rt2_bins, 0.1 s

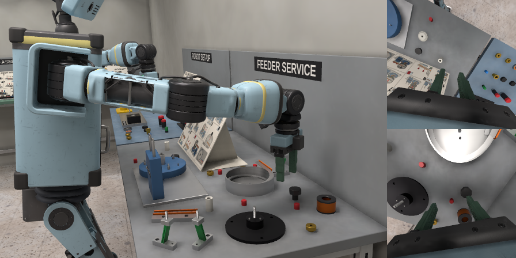R 568 -393 101, -1 0 -100, 83 55 -1, 70. L 325 358 240, 0 0 -100, -16 99 0, 31. Base. Camera 44 -1257 494, 27 93 -24, 95 -30 -6

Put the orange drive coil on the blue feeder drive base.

0 128 128 128 128 128 128 93 128 128 128 128 128 128 183 145 123 126
